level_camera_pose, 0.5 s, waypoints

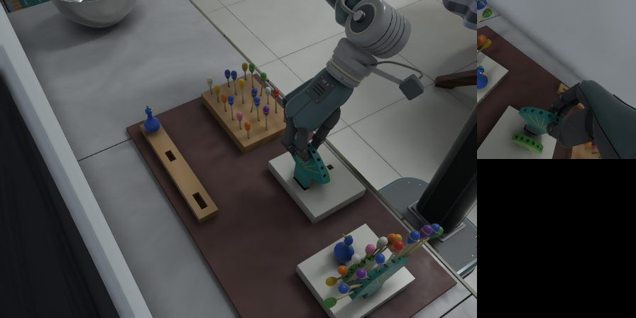R 116 575 471, -1 100 -1, -86 -2 -51, 7, tips 15 35 124, 25 57 125, 6 57 125, -10 42 56, -22 42 51. Base. Camera 1585, 0 79 62, 100 0 0
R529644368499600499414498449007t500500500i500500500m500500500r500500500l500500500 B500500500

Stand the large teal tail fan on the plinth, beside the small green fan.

R529647368499600499414498449000t503520493i497489495m499491495l501499501
